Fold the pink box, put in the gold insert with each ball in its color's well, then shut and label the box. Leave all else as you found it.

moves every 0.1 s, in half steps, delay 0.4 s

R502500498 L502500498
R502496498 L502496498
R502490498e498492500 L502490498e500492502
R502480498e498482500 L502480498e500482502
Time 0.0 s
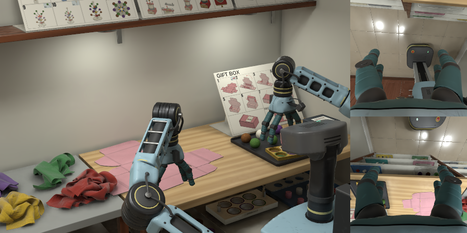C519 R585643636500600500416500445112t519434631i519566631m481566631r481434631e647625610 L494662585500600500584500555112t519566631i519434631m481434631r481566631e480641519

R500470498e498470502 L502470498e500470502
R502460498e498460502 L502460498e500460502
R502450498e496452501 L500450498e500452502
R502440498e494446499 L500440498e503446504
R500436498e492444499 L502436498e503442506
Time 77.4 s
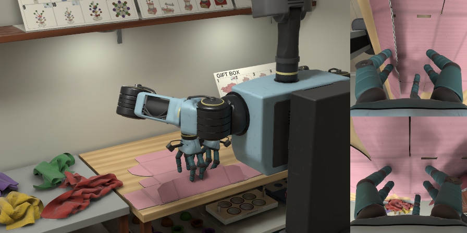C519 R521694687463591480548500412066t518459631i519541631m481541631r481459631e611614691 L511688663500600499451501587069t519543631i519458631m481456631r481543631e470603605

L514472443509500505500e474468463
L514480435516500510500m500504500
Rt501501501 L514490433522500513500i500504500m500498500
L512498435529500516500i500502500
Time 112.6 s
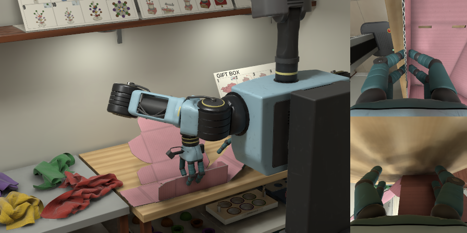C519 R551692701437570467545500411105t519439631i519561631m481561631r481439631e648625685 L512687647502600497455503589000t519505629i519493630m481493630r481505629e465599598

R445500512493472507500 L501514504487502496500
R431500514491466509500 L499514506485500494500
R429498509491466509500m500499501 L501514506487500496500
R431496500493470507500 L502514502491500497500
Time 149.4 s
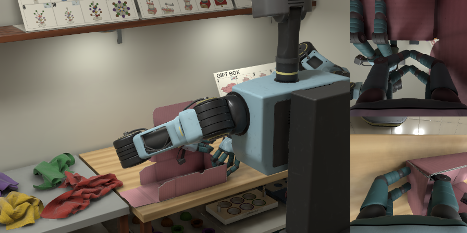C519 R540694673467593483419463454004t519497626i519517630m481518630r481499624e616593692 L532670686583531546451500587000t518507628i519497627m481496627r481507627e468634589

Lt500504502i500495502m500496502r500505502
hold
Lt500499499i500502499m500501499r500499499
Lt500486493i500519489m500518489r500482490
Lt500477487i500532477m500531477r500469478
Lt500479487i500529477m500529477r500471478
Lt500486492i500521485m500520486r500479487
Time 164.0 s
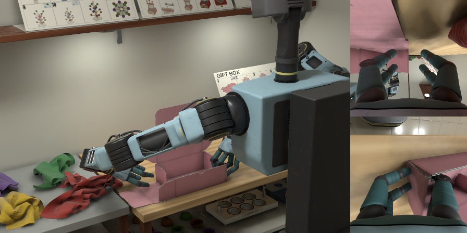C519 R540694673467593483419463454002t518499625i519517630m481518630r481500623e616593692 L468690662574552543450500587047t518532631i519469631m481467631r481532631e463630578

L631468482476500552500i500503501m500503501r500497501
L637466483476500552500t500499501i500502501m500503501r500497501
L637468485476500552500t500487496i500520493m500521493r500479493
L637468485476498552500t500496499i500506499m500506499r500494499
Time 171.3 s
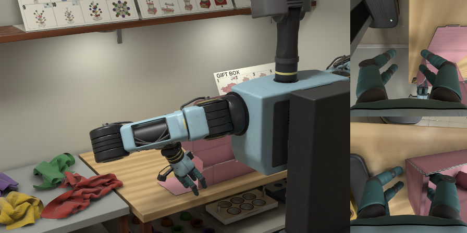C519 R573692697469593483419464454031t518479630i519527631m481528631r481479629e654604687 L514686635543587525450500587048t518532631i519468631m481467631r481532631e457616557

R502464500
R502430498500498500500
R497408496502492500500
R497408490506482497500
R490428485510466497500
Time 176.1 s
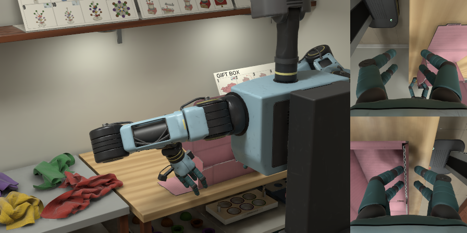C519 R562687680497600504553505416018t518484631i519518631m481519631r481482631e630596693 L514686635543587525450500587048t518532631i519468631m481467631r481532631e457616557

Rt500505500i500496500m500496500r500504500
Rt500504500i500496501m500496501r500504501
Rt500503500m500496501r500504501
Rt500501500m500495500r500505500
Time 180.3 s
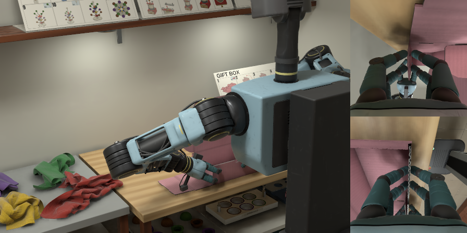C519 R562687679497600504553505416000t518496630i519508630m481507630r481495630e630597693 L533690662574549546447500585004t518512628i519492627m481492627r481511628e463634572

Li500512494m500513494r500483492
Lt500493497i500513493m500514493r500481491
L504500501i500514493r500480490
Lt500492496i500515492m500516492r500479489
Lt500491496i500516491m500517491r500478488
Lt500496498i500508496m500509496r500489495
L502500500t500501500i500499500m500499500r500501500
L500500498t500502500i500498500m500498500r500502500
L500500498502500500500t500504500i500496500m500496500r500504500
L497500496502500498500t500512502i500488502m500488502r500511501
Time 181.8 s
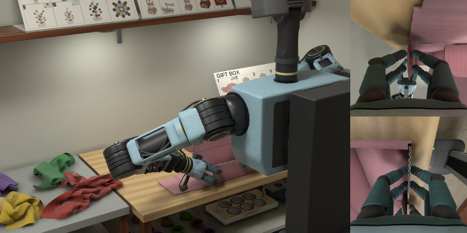C519 R562687679497600504553505416000t518496630i519508630m481507630r481495630e630597693 L533690661574549547447500585016t518517629i519486628m481485629r481518630e463634571

L457498468t500501501m500498500r500495501
L451498457r500492501
L444492450497500505500t500501500
L434478453488500516500
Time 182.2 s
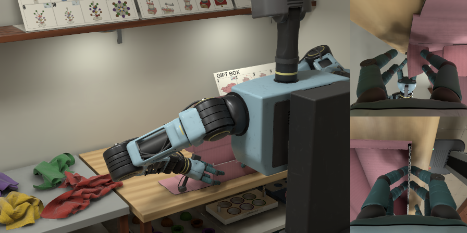C519 R562687679497600504553505416000t518496630i519508630m481507630r481495630e630597693 L532690661574547547447500585044t518531631i519470631m481470631r481539630e463635570

L428470462479496521500
Rt500524484i500463472r500533476 L431470472470488517500
L438480479462478504500t500488500i500512500m500512500r500488500
L445486484456468492500
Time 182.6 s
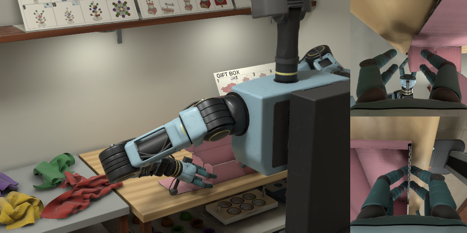C519 R562687679497600504553505416000t518496630i519508630m481507630r481495630e630597693 L523689654574549547446500584047t518532631i519469631m481468631r481533631e462632562

L450492487451460483500t500488500i500512500m500513500r500487500
L454496489450456477500t500488500i500512500m500513500r500487500
L460498492450454475500t500497499i500506498m500506498r500494498
L463500494451454473500t500488495i500519492m500519492r500481492
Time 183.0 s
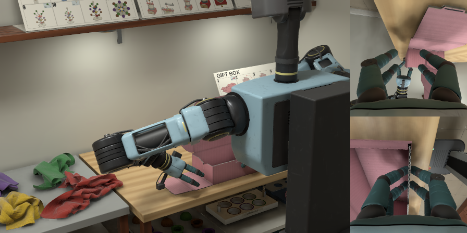C519 R562687679497600504553505416000t518496630i519508630m481507630r481495630e630597693 L512685649566561543440509580036t518526631i519474631m481473631r481527632e459623557

L465500493451452473500t500497499i500505498m500505498r500495498
L465502493451452471500t500489496i500516493m500517493r500483493
L467502493453452471500t500502503i500495504m500496504r500504504
L467502493453452471500t500498500i500504500m500505499r500495499
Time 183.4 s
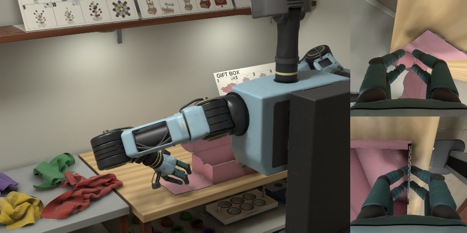C519 R562687679497600504553505416000t518496630i519508630m481507630r481495630e630597693 L504684647564565541426537556013t518515630i519486630m481486630r481514630e458619555

L467502493453452473500t500502501i500498502m500500501r500500501
L465502493451452473500t500502502i500495503m500496502r500504502
L465502493451452473500t500502502r500504502
L465502495451452471500i500496502e497486505
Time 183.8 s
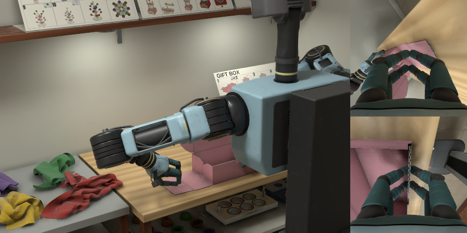C519 R562687679497600504553505416000t518496630i519508630m481507630r481495630e630597693 L498685646564566540423560522000t518509630i519494628m481493629r481508629e458618554

L471500496460460476500e497488507
L482500499476474486500e498492502
hold
hold
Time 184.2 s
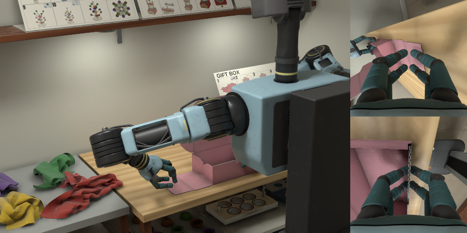C519 R562687679497600504553505416000t518496630i519508630m481507630r481495630e630597693 L492685645563567540433573484005t518511631i519490631m481490631r481510631e458617553

hold
hold
hold
hold
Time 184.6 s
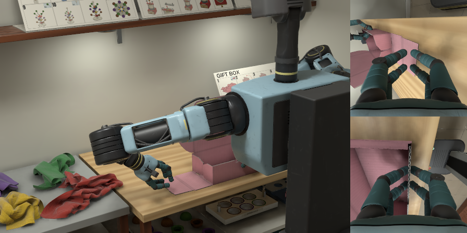C519 R562687679497600504553505416000t518496630i519508630m481507630r481495630e630597693 L489685644563567540443574465005t518511631i519489631m481489631r481511631e457616554

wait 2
R507502503495500509500 L498514500500502500500
R511496506491500518500 L494528501500504500500
R517492507486500526500 L490540501500506500500
R520488509484500529500 L490542501
R522486509482500531500 L494530501
R520488509484500529500 L500516502
R515492508487500522500 L520506511
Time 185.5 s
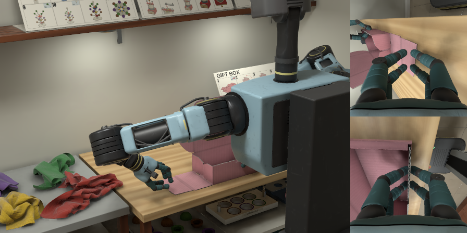C519 R562687679494600502553505416000t518496630i519508630m481507630r481495630e633597692 L488687644563567539443575465005t518511631i519489631m481489631r481511631e458616554

L539502520
L553500530
R502504500500502502500e498496500 L560496533498502502500t500505500i500494500m500494500r500506500
R497508496505502493500 L557478532495502509500t500507500i500493500m500493500r500507500
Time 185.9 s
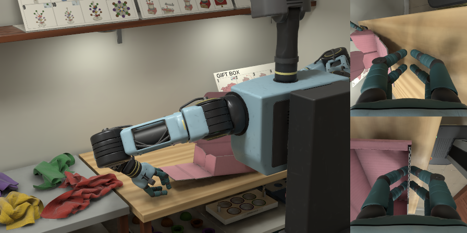C519 R565684681479598494552506415000t518496630i519508630m481507630r481494630e646599690 L487692645564567538443575466005t518511631i519489631m481489631r481511631e458619557

R491514493510500484500 L555456530491500518500t500504500i500495500m500495500r500505500
R488518490513500476500 L551440529487500524500t500513500i500486500m500487500r500513500
R486520490514500474500 L549434527486500526500t500505500i500494500m500494500r500505500
R486522490516500473500 L551434529486500526500t500514499i500483499m500483499r500515499
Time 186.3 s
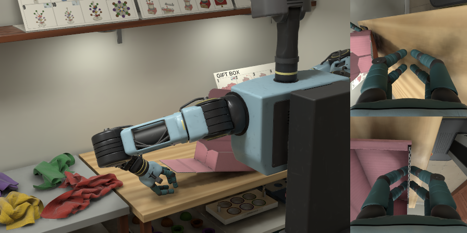C519 R565683681474596491552506415000t518496630i519508630m481507630r481495630e650599689 L494693649564567537442574466008t518512631i519488631m481488631r481512631e458620560

R486522490516500475500 L553438530486500524500t500515500i500478499m500479499r500516500
R491516493511500482500 L560446533485500522500t500513500i500478498m500479498
L562454535487500520500i500484498m500487499
L562464535490498516500i500490498m500497500e511472573
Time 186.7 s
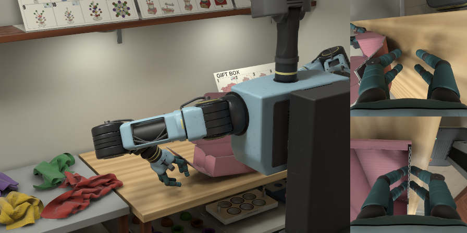C519 R564685680485599497552506415000t518496630i519508630m481507630r481495630e641597691 L502685653557576533434565462029t518523632i519478632m481478631r481522631e457616566

R500508498500500500500 L560472533494498513500m500503501
L557484532494500511500i500497500m500505501
L555494530494500513500i500500501
L555510530490500516500i500502501
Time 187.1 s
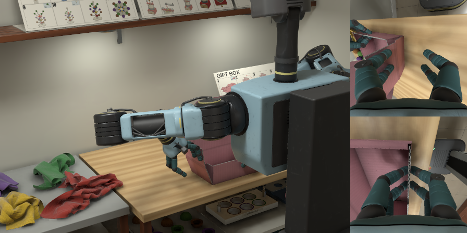C519 R562687680497600505553505415000t518496630i519508630m481507630r481495630e630596693 L511677658546585526427553458064t518538631i519457630m481458630r481537631e457611576

L551522529489500520500i500501501
L544538526486500524500i500500501
L536548521484500529500i500500501
L522556511484500531500i500503501
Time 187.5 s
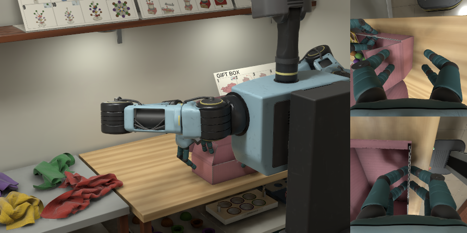C519 R562687680497600505553505415000t518496630i519508630m481507630r481495630e630597693 L519673663540589523423546455067t518538631i519455629m481460631r481538631e460607587

L511558504484500529500i500504500
L502544498489500522500
hold
hold
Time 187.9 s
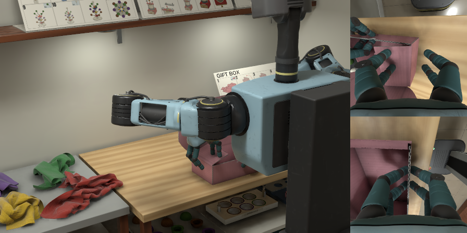C519 R562687680497600505553505415000t518496630i519508630m481507630r481495630e630597693 L527678668528595516418532452064t518538631i519458631m481463631r481538631e466607601

L498504498m500499500
Li500501500
hold
L498506498t500497499i500505500m500505500r500496499
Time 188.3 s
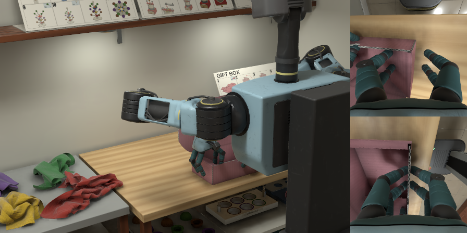C519 R562687680497600505553505415000t518496630i519508630m481507630r481495630e630597693 L528685669516598509415519451061t518538631i519461631m481462631r481538631e472607608

L498512498t500494499i500510499m500510499r500491499
Ri500463471m500464472 L498518498t500494499m500510499r500490499
L495520497i500509499m500509499
L495518495t500494499i500510499m500510499r500493499
L493518495t500494499i500509499m500509499r500494499
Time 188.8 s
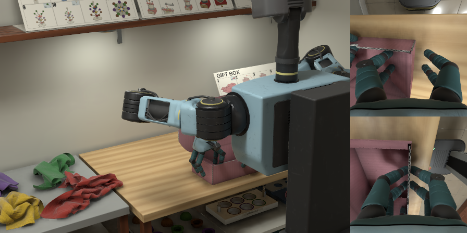C519 R562687680497600505553506415000t518496630i519508630m481507630r481495630e630597693 L528686668515598509415517451059t518537631i519462631m481462631r481537631e472607609

L493514495t500495500i500508500m500508500r500494500
L495510497t500495500i500508499m500508499r500495499
Lt500495500i500508499m500508499r500494499
Lt500502501i500496501m500497501r500505501
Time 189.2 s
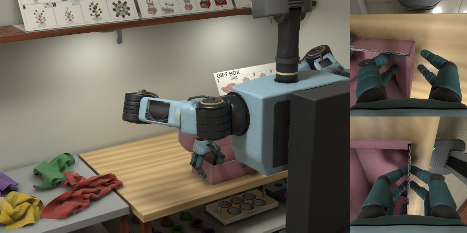C519 R562687680497600505553505415000t518496630i519508630m481507630r481495630e630597693 L528689668515599509415517451044t518531630i519470630m481470630r481528630e473609609

Li500494502m500494502r500506502
Li500493502m500493502
hold
Li500498501
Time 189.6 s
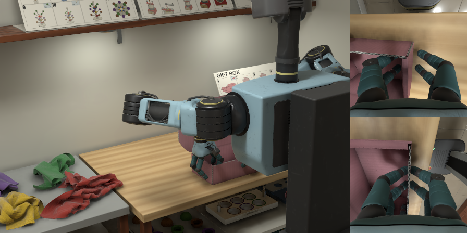C519 R562687680497600505553506415000t518496630i519508630m481507630r481495630e630597693 L527690668515599509415517451030t518524630i519478629m481477630r481521629e473610609

Lt500496500i500499500r500497500
L498502498t500494499i500511498m500511498r500490498
L495506497t500487496i500524493m500524493r500478493
Lt500481493i500534486m500534486r500470486
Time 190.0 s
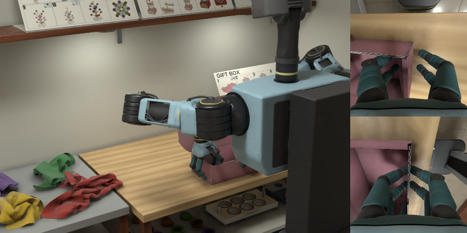C519 R562687680497600505553505416000t518496630i519508630m481507630r481495630e630597693 L527690668515599509415517451040t518527631i519471631m481471632r481526631e472610609

L493506495500500498500t500482492i500533484m500533484r500472485
L493506495501500496500t500489495i500529485
L493506493505500491500t500487494i500532482m500533482r500472484
L493506493506500487500m500532482
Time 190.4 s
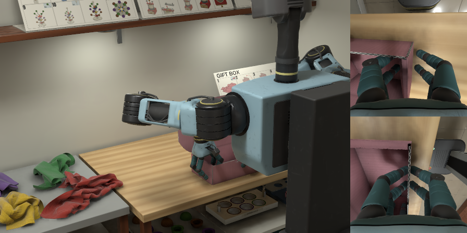C519 R562687680497600505553506416000t518496630i519508630m481507630r481495630e630597693 L527691668515599509415517451032t518522630i519474631m481474631r481521630e472610609

L495504493510500484500i500527485m500528485r500474484
L499500494511500480500t500484493i500526486m500526485r500471481
L501500494513500478500
L501500494509502482500t500485494i500527485m500528484
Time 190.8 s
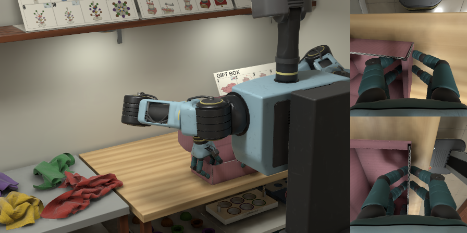C519 R562687679497600505553506416000t518496630i519508630m481507630r481495630e630597693 L527691668517598510415520451011t518512626i519485628m481485628r481512627e472610607

L503500495506502489500i500529482m500529482r500472482
Li500530481m500530480
hold
hold
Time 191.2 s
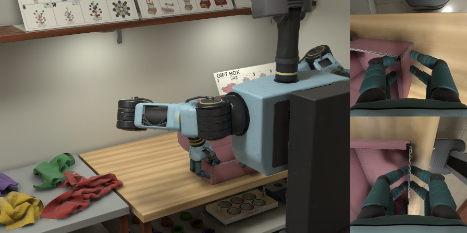C519 R562687679497600505553506416000t518496630i519508630m481507630r481495630e630597693 L526691667526595515418530452003t518508626i519489628m481489628r481508626e468612602

L504502497t501488494i500528483m500528483r500475485
L504506497t501491497i500523487m500523487r500479489
L504508497t500494498i500520490m500520490r500483492
L504510497t500495498i500517491m500518491r500485493
L504512497t500496499i500516492m500516492r500486494
L504514497t500497499i500515493m500515493r500488495
Lt500498500i500514494m500514494r500489496
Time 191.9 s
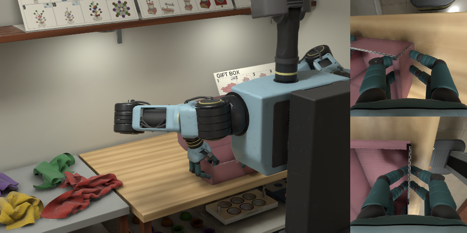C519 R562687679497600505553505416000t518496630i519508630m481507630r481495630e630597693 L526691667530594518419535453003t519508626i519488628m481488629r481508626e467613600

Lt500499500i500513494m500513494r500490496
hold
Lm500513494r500491497
hold
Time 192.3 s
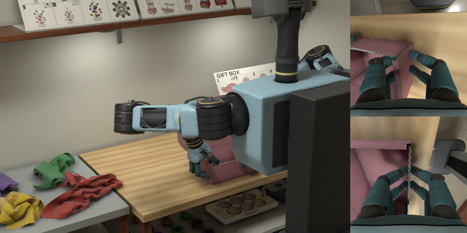C519 R562687679497600505553506416000t518496630i519508630m481507630r481495630e630597693 L526692667530594518419535453004t518508626i519488629m481488629r481508627e467614600

Li500512494
R502506498t500513493i500479488m500479488r500518490 Lt500500501i500506498m500506498r500496499
R503504495500502500500t500501500i500501500m500501500r500501500 L506508499t500499500i500500501m500501500r500500499
R503500493500504500500t500498500i500502500m500502500r500498500 L506506499t500502500i500498500m500498500r500502500
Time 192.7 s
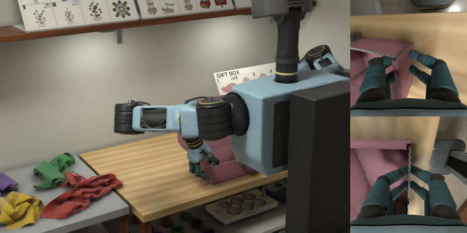C519 R562687679497600505553506416000t518496630i519508630m481507630r481495630e630597693 L526692667531593518419535453005t518508626i519487629m481487629r481508626e467614600

R505498491500506500500t500496500i500504500m500504500r500496500 L506502499t500504500i500497500m500496500r500505501
R505476491t500488500i500510500m500510500r500490500e502482498 L506496499t500511502i500492500m500491500r500511503
R503438493t500479500i500519501m500519500r500481500 L504492497t500515503i500491501m500490501r500515504
R501402496t500484500i500512500m500513500r500485500 L501480496t500511503i500492501
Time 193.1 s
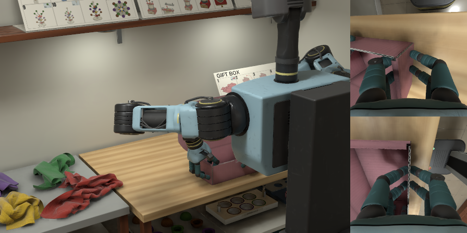C519 R562687679497600505553506416000t518495630i519508630m481507630r481494630e630597693 L526692667530594518419535453006t518509627i519487629m481487629r481508626e467614600

R501384496t500493500i500506500m500507500r500491500 L497460494t500506502i500495501r500508502e493474495
R514402510498514498500t500494500i500506500m500507500r500491500 L495442495m500498501
R537442533498536498500t500483500i500518500m500518500r500482500 L493432495500498500500t500501501r500502501
R559484554498560498500t500476500i500524500m500524500r500476500 L493430495t500501501
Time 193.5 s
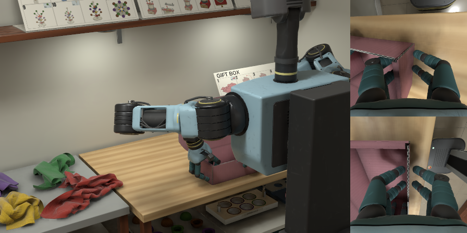C519 R563684679497600505551506414020t518482631i519519631m481518631r481484631e631594692 L527692667531594517419535453023t518519628i519479630m481479630r481518629e467614600

R571508566498572500500 L495430495
R575516570498578500500 L486432486501500496500t500506500i500494500m500494500r500505500
R578516571498578500500e568516480 L469438472505500491500r500505500
R577516569498580500500 L451444459506500487500t500504500
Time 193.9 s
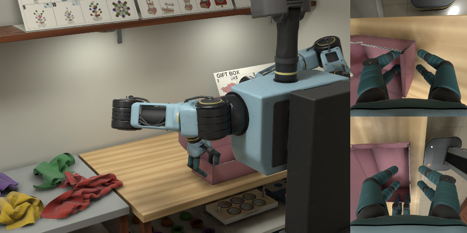C519 R564668680497600505545505411046t518468631i519531631m481531631r481469631e637588690 L526684666531593518419536453034t518525631i519475631m481475631r481525631e465609599

R575516570498580500500 L442448450508500485500m500498500
R575516570498580500500e553534478 L437450447508500485500
R576518571498578498500 L437450447510500484500
R578518571498578498500 L449460455508500487500
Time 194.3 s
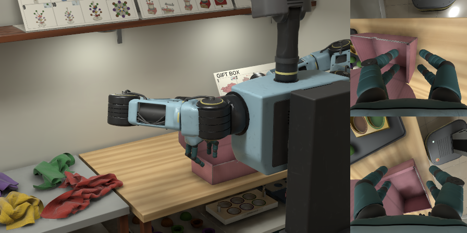C519 R576670691499600504505504400082t518450631i519549631m481549631r481451631e650591688 L524673665532593519420537453042t518530631i519471631m481471631r481529631e462605594

R578518571500578498500 L469474470
R578516571500580500500
R578516571500580500500
R578518573498578500500
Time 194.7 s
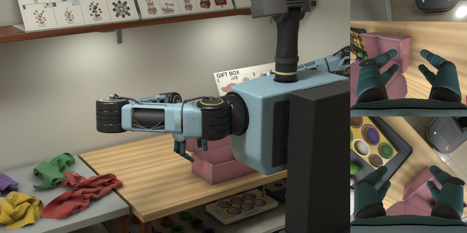C519 R587672702499600502466502406083t518450631i519549631m481549631r481451631e660595683 L516666658539589523423545454045t518531631i519469631m481469631r481530631e457604577

R578518571498578500500
R563512557498564500500 L500500498
R540506536500542500500
hold
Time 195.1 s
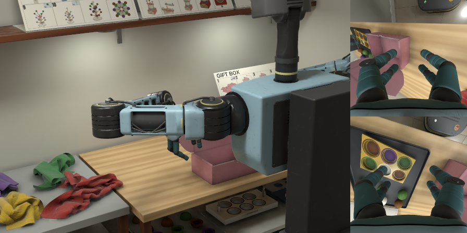C519 R599675713500600501429501429083t518450631i519550631m481549631r481451631e666599680 L511661654543587526425550456046t518531631i519469631m481469631r481530631e456604570

hold
hold
hold
hold
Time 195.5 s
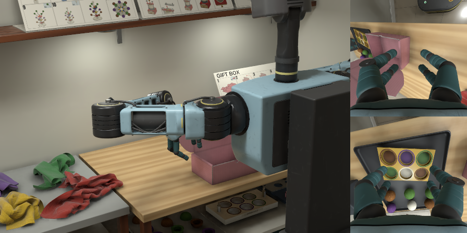C519 R611678725500600499406499466083t518450631i519550631m481549631r481451631e668600678 L511661654543587526425550456046t518531631i519469631m481469631r481530631e456604570

hold
R499498496 L499500496
hold
hold
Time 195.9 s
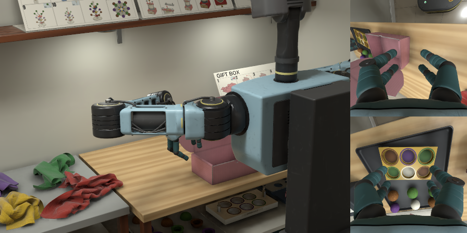C519 R612678726500600499405500468083t518450631i519550631m481549631r481451631e668600678 L510662654543587526425550456046t518531631i519469631m481469631r481530631e456604570

L499498496
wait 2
R502528498
R502556500502500498500
R504574499 L500500498
R502574500
R504562497
R501548496
